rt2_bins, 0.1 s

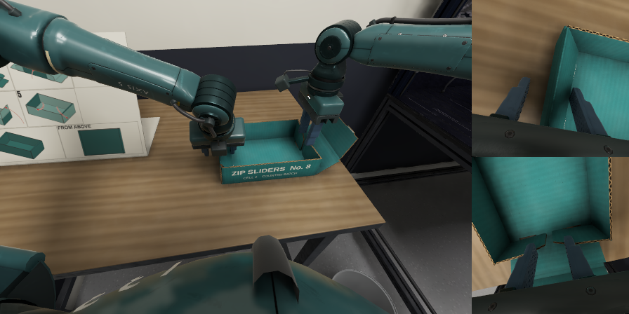R 511 -112 871, 1 0 -100, 97 26 1, 37. L 454 105 839, 41 11 -91, 25 -97 0, 55. Base. Head 8 46. Camera 108 12 1177, 69 10 -71, 14 -99 0

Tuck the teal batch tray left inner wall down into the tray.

0 128 128 128 128 128 128 157 131 129 128 129 124 128 219 128 128 128 128 128
